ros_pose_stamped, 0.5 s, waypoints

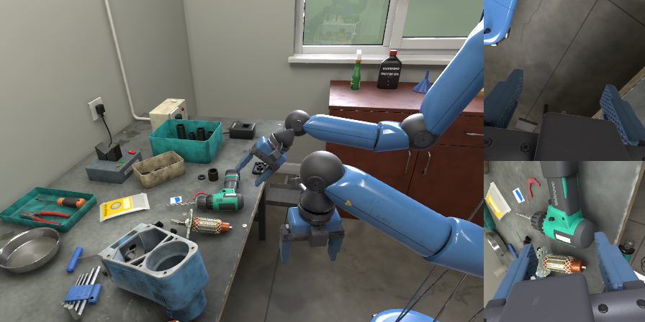R 674 -169 909, 64 20 -74, -73 -15 -67, 70. L 468 138 928, 5 -7 -100, 95 32 2, 94. Camera 462 637 1456, 24 -83 -51, -97 -25 -5
right_pose: {position: {x: 0.6741, y: -0.1690, z: 0.9094}, orientation: {x: -0.733, y: 0.579, z: -0.200, w: 0.297}}
right_gripper: {position: 0.0700}
left_pose: {position: {x: 0.4679, y: 0.1384, z: 0.9276}, orientation: {x: 0.582, y: 0.812, z: -0.015, w: 0.041}}
left_gripper: {position: 0.0940}

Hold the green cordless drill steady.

right_pose: {position: {x: 0.6748, y: -0.1690, z: 0.8899}, orientation: {x: -0.733, y: 0.579, z: -0.200, w: 0.297}}
left_pose: {position: {x: 0.4681, y: 0.1384, z: 0.9078}, orientation: {x: 0.582, y: 0.812, z: -0.015, w: 0.041}}
